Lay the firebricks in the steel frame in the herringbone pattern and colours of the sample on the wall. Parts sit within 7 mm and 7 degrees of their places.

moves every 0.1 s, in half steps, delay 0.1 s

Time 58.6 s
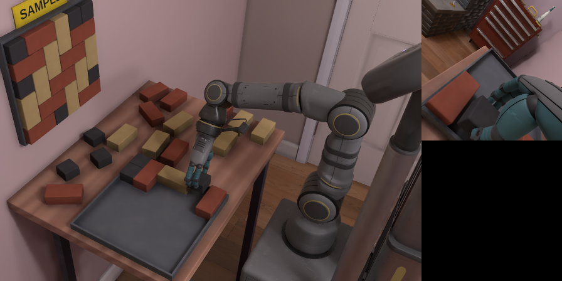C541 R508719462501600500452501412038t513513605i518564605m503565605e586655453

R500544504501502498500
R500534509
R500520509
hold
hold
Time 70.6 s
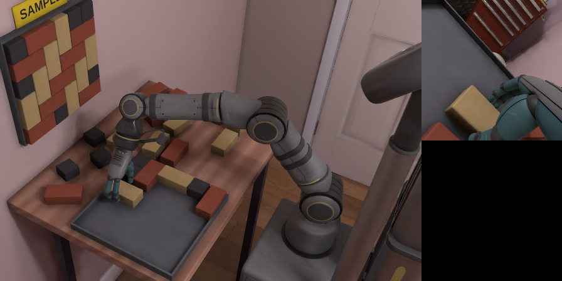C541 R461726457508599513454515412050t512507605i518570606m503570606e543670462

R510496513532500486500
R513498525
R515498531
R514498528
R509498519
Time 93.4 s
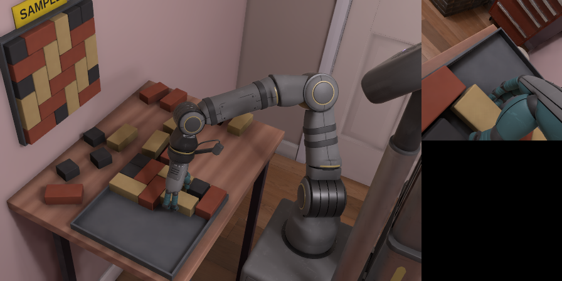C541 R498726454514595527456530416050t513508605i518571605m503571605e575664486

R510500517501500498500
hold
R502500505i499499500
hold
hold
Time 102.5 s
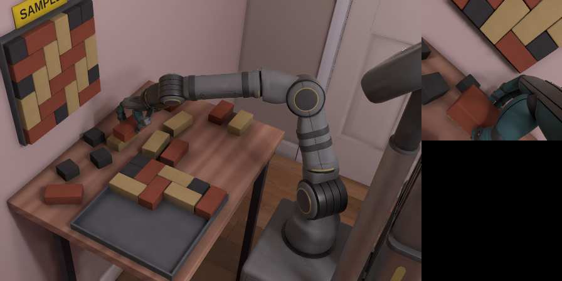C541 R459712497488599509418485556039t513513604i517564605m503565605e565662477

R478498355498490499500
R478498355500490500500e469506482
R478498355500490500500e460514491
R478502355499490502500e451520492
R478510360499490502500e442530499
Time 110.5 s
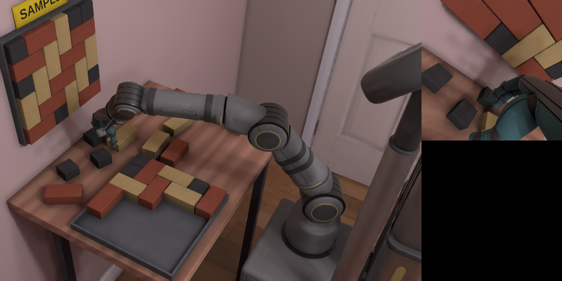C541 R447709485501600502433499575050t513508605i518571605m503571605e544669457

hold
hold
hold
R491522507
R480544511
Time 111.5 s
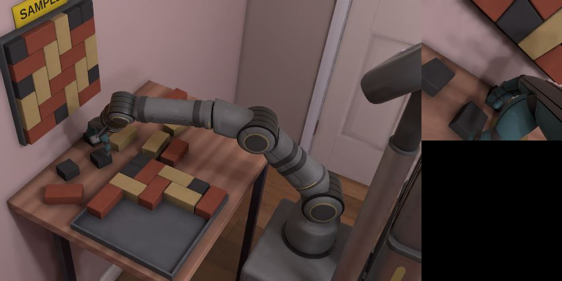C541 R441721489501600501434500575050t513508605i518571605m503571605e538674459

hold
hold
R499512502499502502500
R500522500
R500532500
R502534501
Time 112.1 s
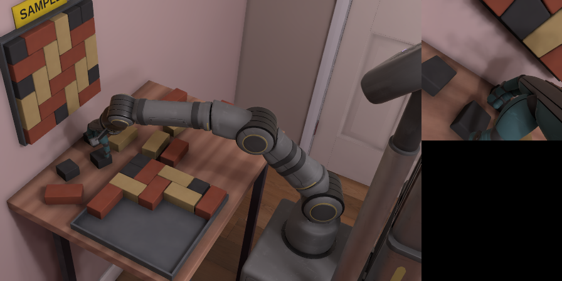C541 R441724489500600500434500576050t513508605i518571605m503571605e538674459

R502526501
hold
hold
hold
hold
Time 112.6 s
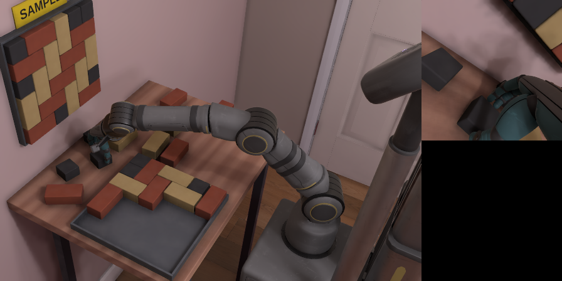C541 R441728489500600500435499576050t513508605i518571605m503571605e538674458

R499502502t500505500i500495500m501495500
R499504502
Rt500505500i500495500m500495500
Rt500504500i500495500m500495500
Rt500499500i499500500m500499500
Rt500509499i499495499m500497499
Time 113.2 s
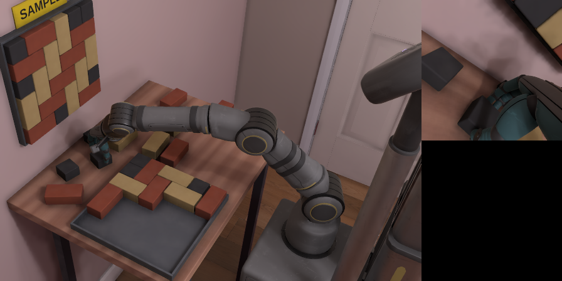C541 R441728489500600500435499576042t513511605i518565605m503565606e538675458

Rt501519496i499489498m500495498
R502498501t502526494i500485497m500492498
R501476503
R502450501t502525494i500483497m500490498
R501422492499498502500
R502410475500496500500
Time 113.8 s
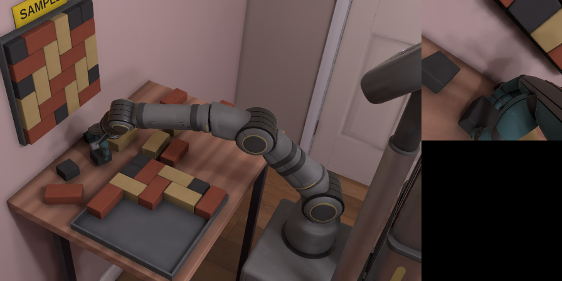C541 R441723489500600500435499576038t513513604i518564605m503565605e538674458

R504422441500488500500
R505446402500482500500
R506470372500476500500
R507486357500472500500
R508494351500470500500
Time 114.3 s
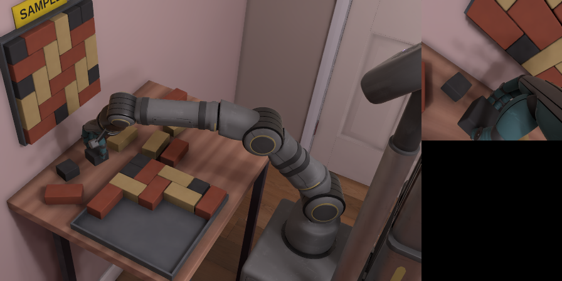C541 R442712470499600501426499567038t513513604i518564605m503565605e542671453

R507498348498470499500
R507502348498470499500
R507508353498472499500
R507520372500474500500
R505528402500480500500
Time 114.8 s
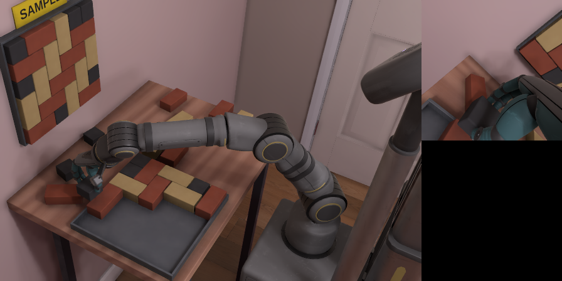C541 R443713441500600500414500552038t513513604i518564605m503565605e544670446

R504526441
hold
hold
R501500498
hold
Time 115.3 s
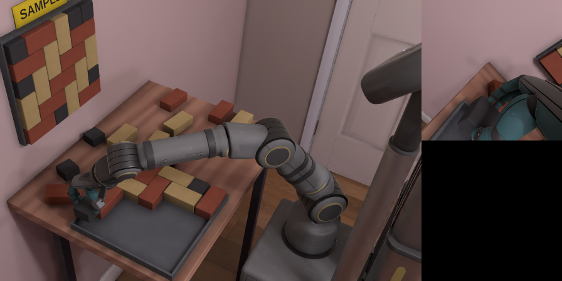C541 R443717434500600500412500547038t513513604i518564605m503565605e544670444

hold
hold
hold
Rt501525494m501492498
R500496504
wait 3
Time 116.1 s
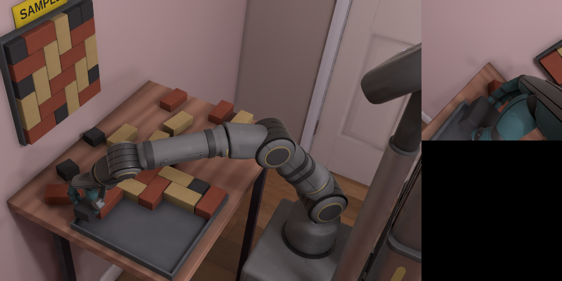C541 R443717434500600500412500547038t512513604i518564605m504565605e544670444

R504512502498500506500
R504528502498500510500
R504542502498500510500
R501550503
R498542506
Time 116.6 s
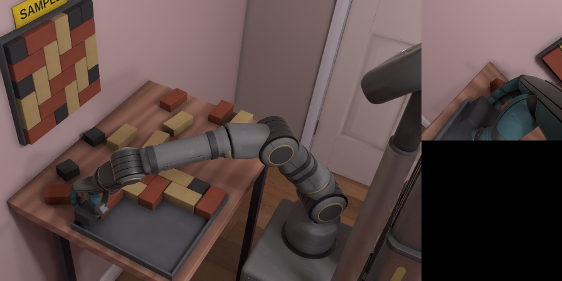C541 R443722434495600499412496547038t512513604i518564605m504565605e546668444

R497532507
R498518506
hold
hold
R499500502
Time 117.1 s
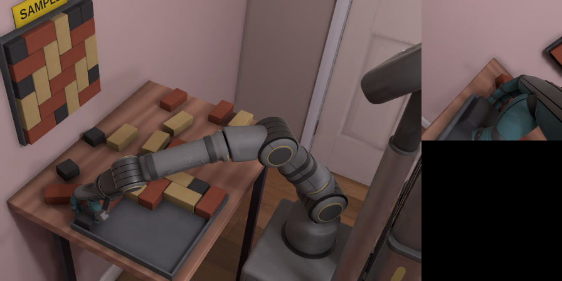C541 R443727434495600499412496547038t512513604i518564605m504565605e545669444

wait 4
Rt501513498i500492499m500496499
R501498503t500499500i500499500m500499500
Ri500501500m500501500
Rt500499500i500502500m500502500
Rt500499500i500502500m500503500
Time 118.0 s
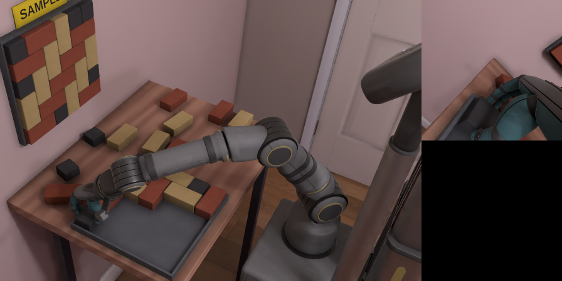C541 R443727434495600499412496547042t512511605i518565605m504566605e545669444

Rt500498500i500503500m500503500
Rt500496500i500504500m500504500
R501494503t500497500m500502500
R501476503
R501454507
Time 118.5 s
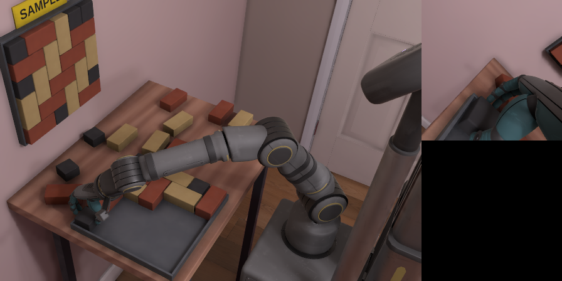C541 R443726434495600499412496547050t512508605i518570606m504570605e545669444

R504438530t501500500m499500500
R507436560
R511452594501500498500
R516470618
R518486634501502498500
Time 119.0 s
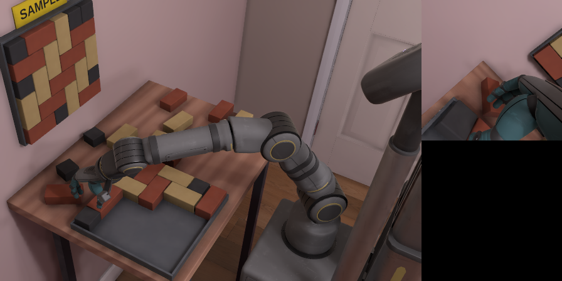C541 R444717441495600499412496547050t513508605i518570606m503570605e548667447

R519494641501502498500
R519498641500502496500
R519500641
R519500641
R519498643501502498500
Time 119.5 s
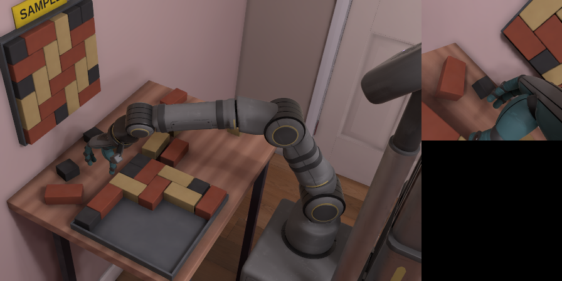C541 R448715470497600499412498548050t513508605i518570606m503570605e552664457

R519498643501502498500
R519500643
R519506641501502498500
R518514634501502498500
R514528613501502498500
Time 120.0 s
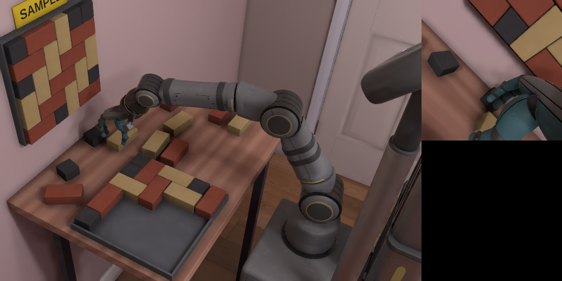C541 R451715495498600499413499549050t513508605i518570606m503570605e551665464

R512536584501502498500
R506530551
R504518526
hold
hold
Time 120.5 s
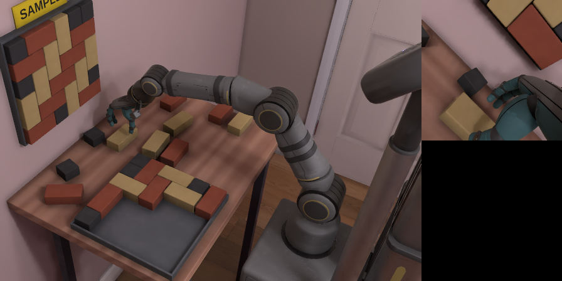C541 R453721511500600500413500550050t513508605i518570606m503570605e549668470

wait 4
R500500500
hold
hold
R499514497
R497526497502500501500
R499536497
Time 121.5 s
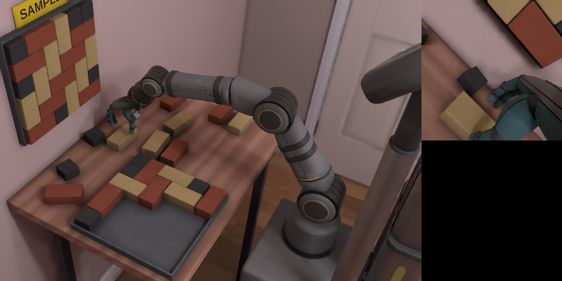C541 R453723511499600500413499550050t513508605i518570605m503570605e549668470

R498538499
R500528500
R500518500
hold
hold
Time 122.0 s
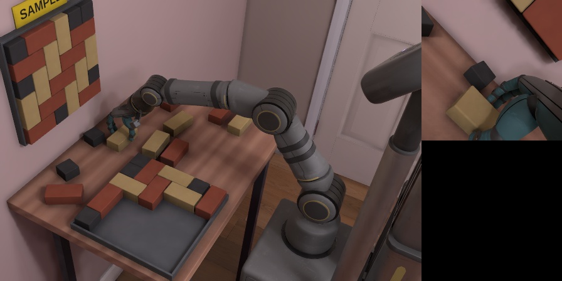C541 R452728511499600501413499550050t513508605i518570606m503570605e548668470

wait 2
Rt500505500i499495500m500495500
R499502502
Rt500505500m500495500
Rt500504500i500495500
R502500501i500497500m500499500
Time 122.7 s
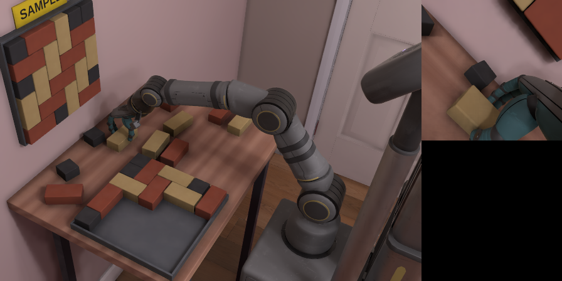C541 R452728511499600501413499550041t513512605i518565606m503566605e548668470

Rt500513498i500492499m500496499
Rt501522495i500487497m500493498
R502496501t502524494i500484496m501491497
R500474500t502525494i500482496m501489498
R501448498500498500500
R502420490500492500500m500490498
R505408478500484500500i499484497
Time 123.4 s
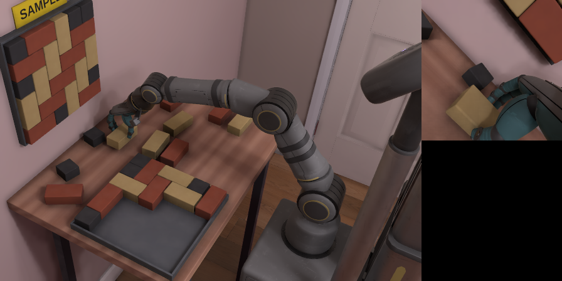C541 R453723510499600501413499549038t513513605i518564605m504565605e549668470

R509422458500472500500
R513446440500460500500
R516470428500452500500
R518486423500448500500
R519494421500446500500
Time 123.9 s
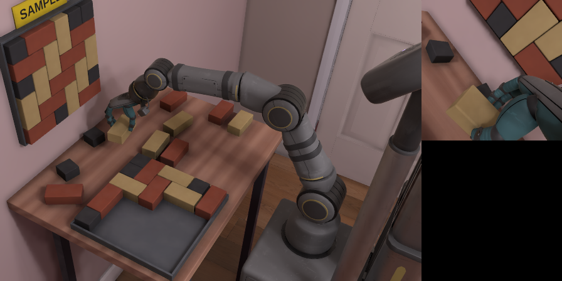C541 R455712499499600501403499525038t513513605i518564606m504565605e555664469

R519496421500446500500
R517498420500446500500
R517498420500446500500
R517498420498446499500
R517498420498446499500
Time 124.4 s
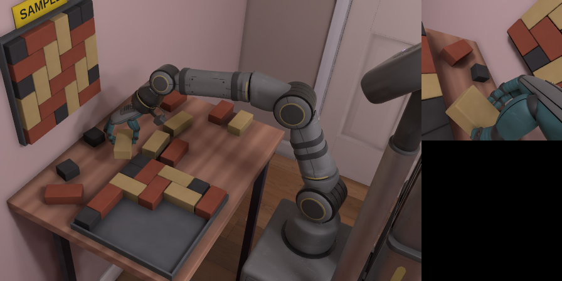C541 R458712484499600501401499489038t513513605i518564606m504565605e560662468

R517498420498446499500
R517498420500446500500
R517498420500446500500
R517498420500446500500
R517498420500446500500
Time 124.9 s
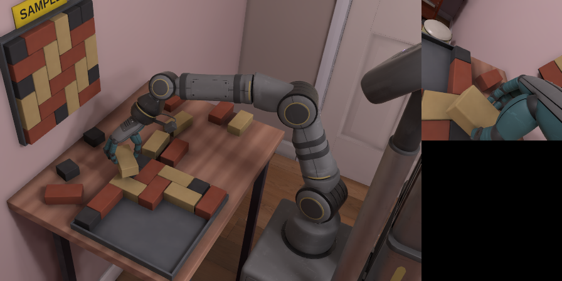C541 R461712468499600500411499454038t513513605i518564606m504565605e560661468

R518498423500446500500
R519498421500448500500
R517500420498448499500
R517504420498448499500
R516510422500448500500
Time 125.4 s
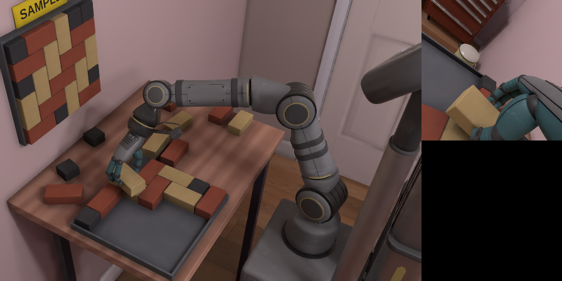C541 R464713454499600500430499428038t513513605i518564606m504565605e559662468

R514520432500452500500
R513526445500460500500
R509520465
R506512481
hold
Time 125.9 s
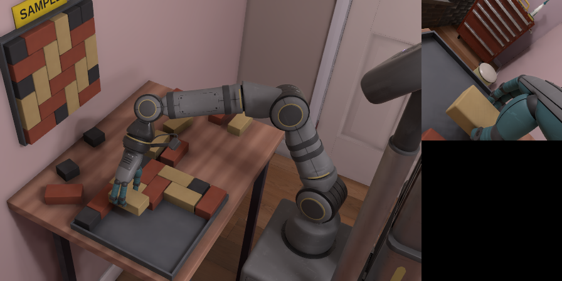C541 R467717442499600500453499412038t513513605i518564606m504565605e555664468

R501500498500498500500t503525493i499484496
hold
hold
R499512502503498497500
R497526503504498495500
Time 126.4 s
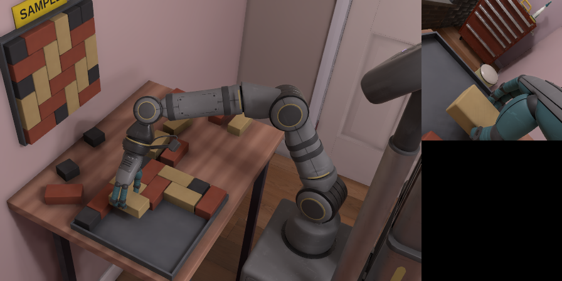C541 R467717441499600500454500411038t514514604i518564605m503565605e555664468

R497542503504498495500e484512513
R497546503
R497542503
R494532504
R494520504
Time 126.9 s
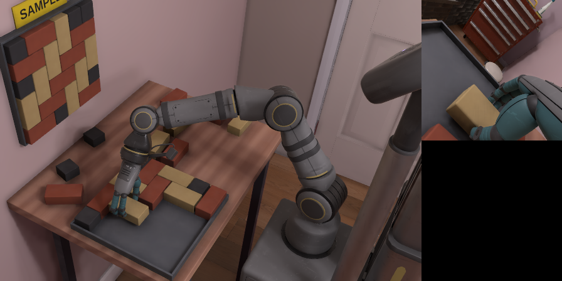C541 R466726442501600502455503411038t514514604i518564605m503565605e552666470

hold
hold
Rt500525494
hold
hold
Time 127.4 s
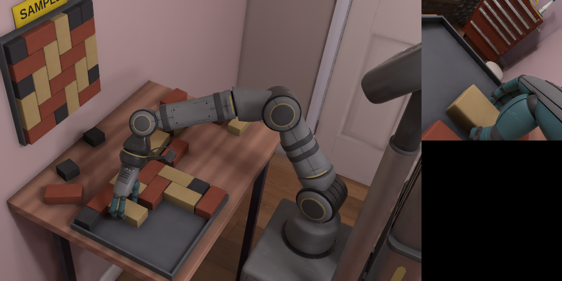C541 R465727442501600502455502411038t514513604i518564605m503564605e551667470

Rt500513498i500492499m500496499
Rt501500500i500500501m500500501
R501498503t500499500i500501500m500501500
Rt500499500i500502500m500502500
Rt500499500i500502500m500502500
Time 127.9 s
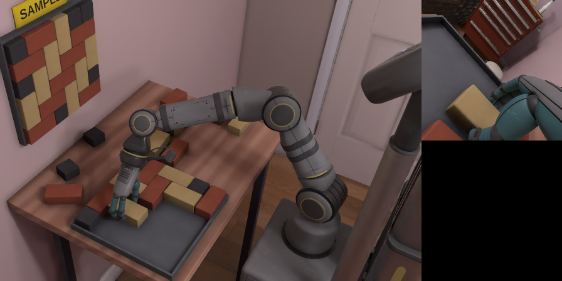C541 R466727442501600502455502411043t515510605i518566606m503566605e551667471

Rt500498500i500503500m500503500
Rt499495500i500505500m500505500
R500498500503500499500t499497500i500503500m500503500
R501498498514500493500t498499500m500502500
R500496496528500486500
R500494496539502480500
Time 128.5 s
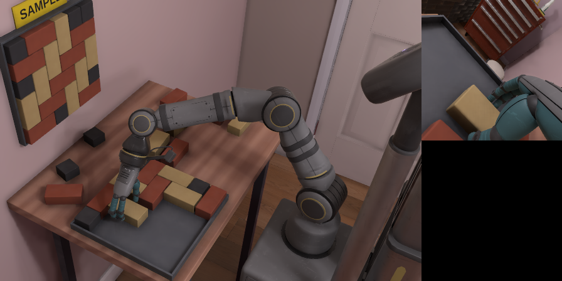C541 R466727442504600508455509411050t513507605i518570606m503570605e550667469

R503492499542504479500
R508494512533504484500
R513496525
R515498531
R514498528
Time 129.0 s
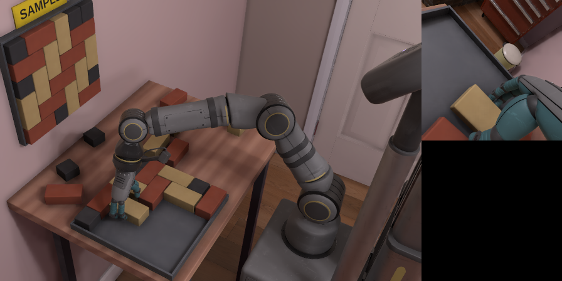C541 R467726445514595527456530416050t513508605i518571606m503571606e547668465

hold
R506498511
Ri500499499
hold
R501500503m500499499
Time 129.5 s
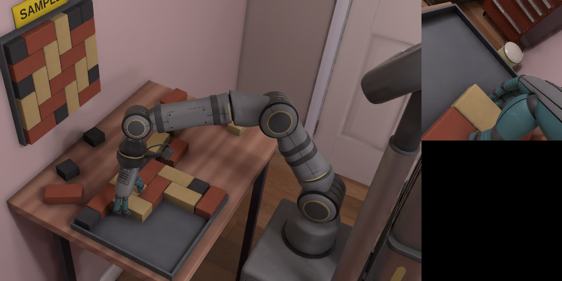C541 R469726447514595527456531416051t513508605i518571605m503571606e549667465

Rm500498499
R500496500
R498478499
R499458502500502500500i500498500
R502442525497512501500
R507440553495522502500i500499501
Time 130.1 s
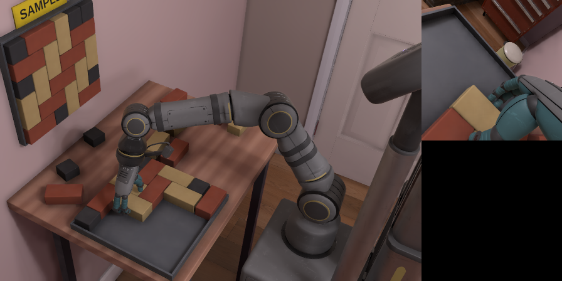C541 R468722447514595527455531416050t513508605i518570605m503570605e549667465

R512454584494536504500i500500501m500500501
R516474605494544504500
R517488616493548506500
R519496622493550506500
R519498622493550506500
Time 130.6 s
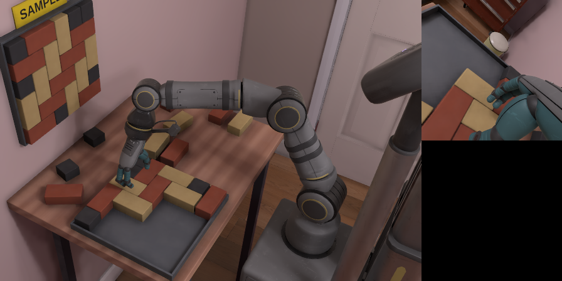C541 R471715463518597519435526429050t513508605i518570606m503570606e556663468

R519500622493550506500
R519498622494550508500
R521500622494550508500
R521498622496550509500
R521498622497550507500
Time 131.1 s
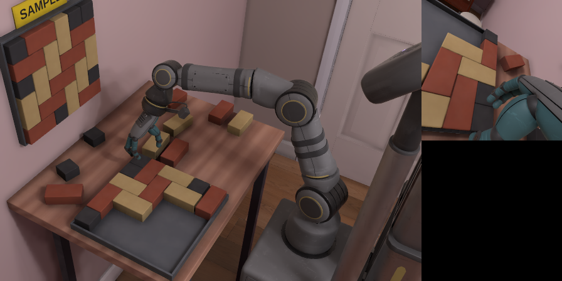C541 R474715487518598509413520454050t513508605i518570606m503570606e562662471

R519498622499550508500
R519500622499550508500
R520500620498550510500
R522500621498550510500
R522498621500550511500
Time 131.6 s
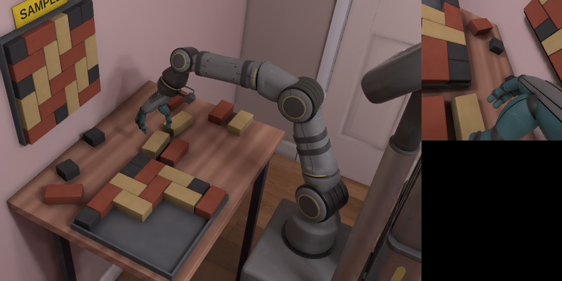C541 R478715508514599502403514482050t513508605i518570606m503570606e563662474

R520498620500552509500
R520498620500552509500
R520500620502552510500
R520500620502550510500
R520500620505550509500
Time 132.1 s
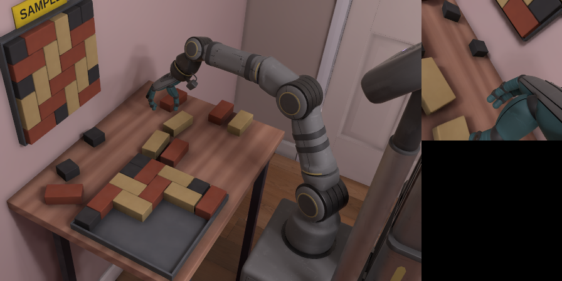C541 R482715533507600497402507520050t513508605i518570606m503570606e563664480

R522506621505550509500
R520512615505548509500
R516526599503542508500
R512538577504534506500
R509534550
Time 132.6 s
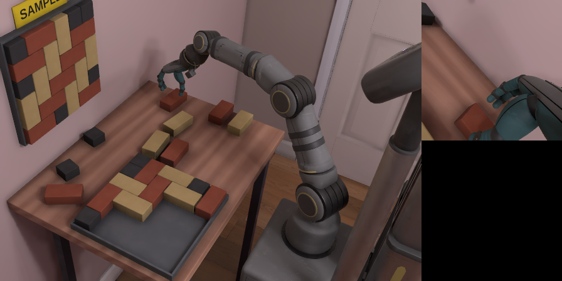C541 R485717555501600498413501550050t513508605i518570606m503570606e560669486

hold
hold
hold
hold
hold
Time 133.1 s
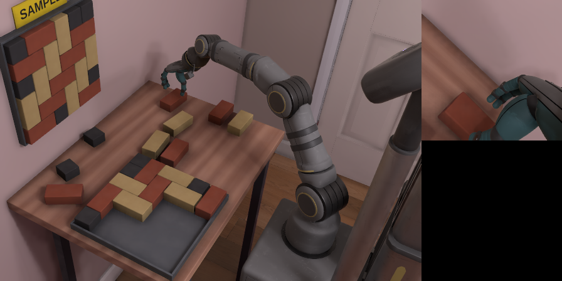C541 R486721560500600500417500555050t513508605i518570606m503570606e559670487

R500512500
R501526498502502501500
R501536498
R499538497
R500528500502500501500
R500518500
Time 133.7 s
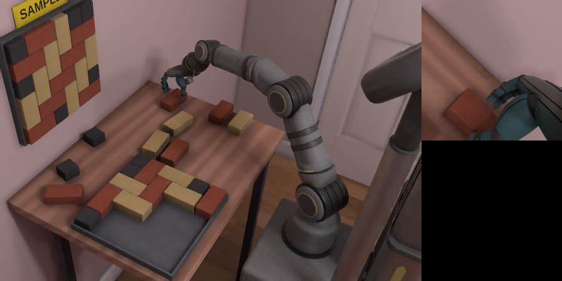C541 R486726559499600500417499556050t513508605i518570606m503570606e560670487

hold
hold
hold
hold
R500502500t500505500i500496500m500495500
hold
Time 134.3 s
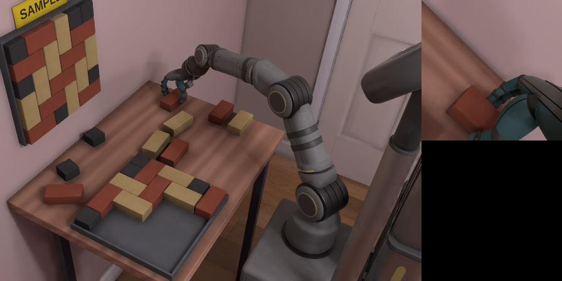C541 R486728559499600501417499556048t513508605i518569606m503569606e560670487

Ri500496500m500495500
R500502500t500504500i500494500m500499500
Rt500499500i500499500
Rt500509499i500494499m500496499
Rt501519497i500489498m500493498
R499496502t502526494i499485496m500491497
R499478502m500492498
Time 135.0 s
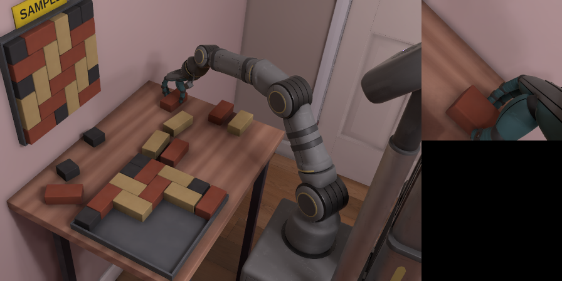C541 R486728559499600501417499556039t513513605i518564605m503565605e560670487

R500454500t502526494i499484497m500490498
R501426494i500484497
R502410481
R502420446500498500500
R503440412
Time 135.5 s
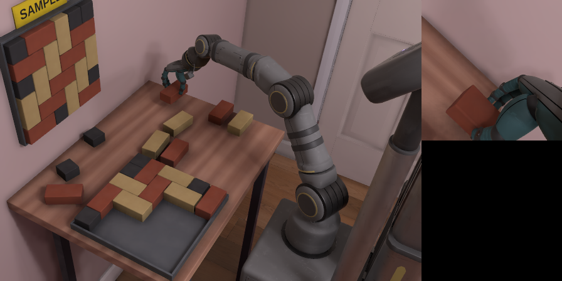C541 R486716557499600501417499556038t513514605i518564605m503565605e561668484

R506466381500496500500
R506482365
R506492356500496500500
R506498355498496499500
R506500355498496499500
